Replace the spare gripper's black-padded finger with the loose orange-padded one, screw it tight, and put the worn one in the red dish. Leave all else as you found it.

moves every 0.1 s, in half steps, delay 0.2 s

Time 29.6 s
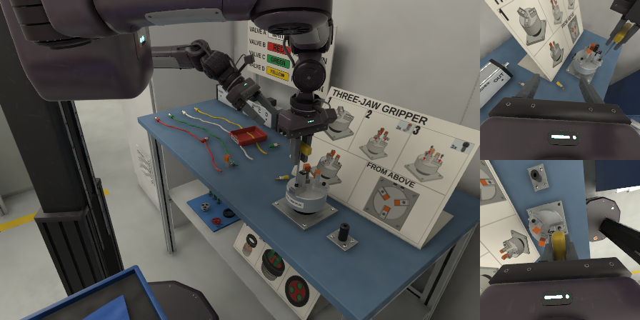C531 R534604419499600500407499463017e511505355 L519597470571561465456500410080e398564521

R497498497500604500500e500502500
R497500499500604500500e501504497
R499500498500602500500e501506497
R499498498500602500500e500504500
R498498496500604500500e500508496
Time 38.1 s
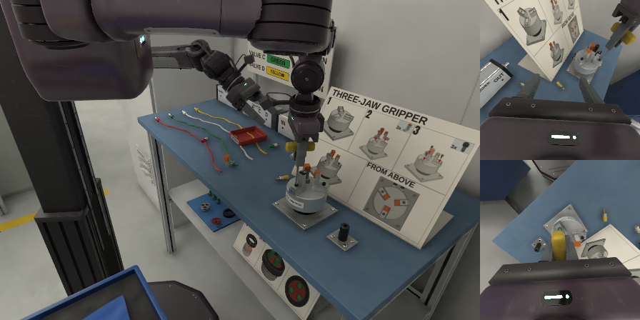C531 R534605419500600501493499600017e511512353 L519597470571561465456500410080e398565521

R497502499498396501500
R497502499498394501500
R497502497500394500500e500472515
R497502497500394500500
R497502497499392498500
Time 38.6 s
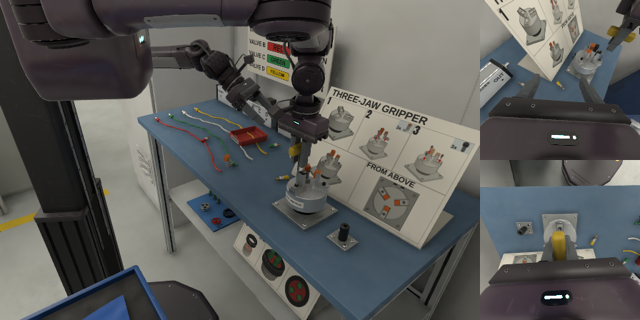C531 R534605419500600500422500562017e511505355 L519597470571561465456500410080e398565521

R497502497499392498500
R497502499500394500500e499474522
R497502499498394501500
R497502497500392500500
R497502497500392500500e496470520
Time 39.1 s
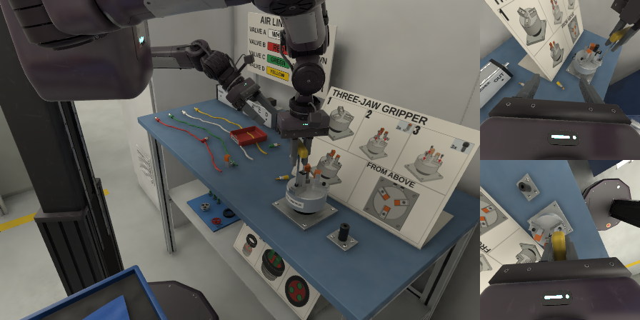C531 R534605419500600500406500466017e511497359 L519597470571561465456500410080e398564521

R497502497500394500500e496478521
R497502497500394500500e499490512
R497502497500394500500e501502506
R497502497500394500500e502508499
R497502497500394500500e501504502
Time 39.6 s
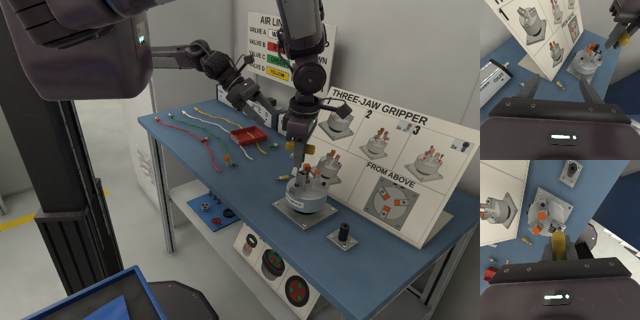C531 R534605419500600500480500402017e510492362 L519597471571561465456500410080e398564521

R497502499500394500500e501504502
R497502499500394500500e501502502
R497502499500394500500e501502502
R497502499500394500500e501502502
R497502499500394500500e501504502
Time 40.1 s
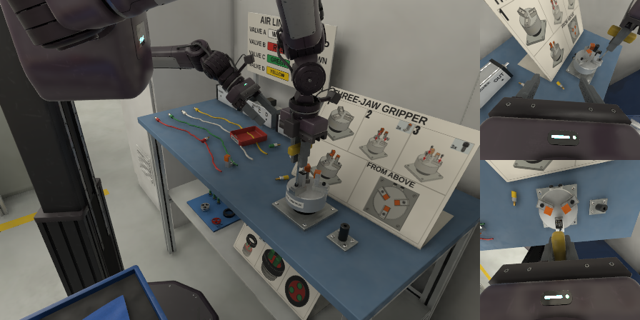C531 R534605419501600500572499431017e510492362 L519597470571561465456500410080e398564521

R497502499501392502500e501504497
R497502499501392502500e502506499
R497502497500394500500e500500504
R497500497500402500500e501504502
R497494497500444500500
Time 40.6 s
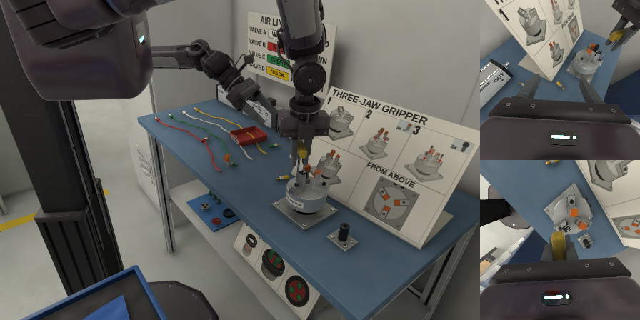C531 R534605419500600500599500516017e510492362 L519597470571561465456500410080e398564521

R497486497501494502500
R497486499501544502500
R497494499500584500500
R497498497500600500500
R499498498500604500500
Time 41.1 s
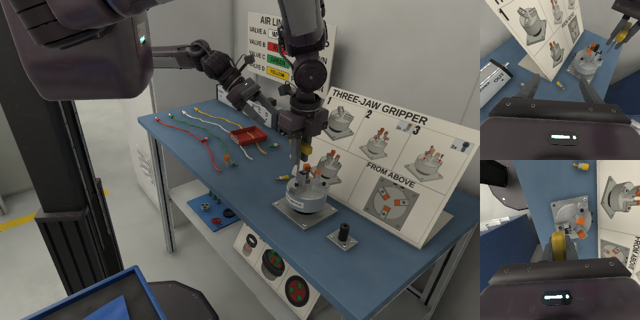C531 R534603419500600500590500544017e510492361 L519597470571561465456500410080e398564521

R501498497499604498500
R499500498499602498500
R497500497500602500500e502520495
R497498497500604500500
R497498499500604500500
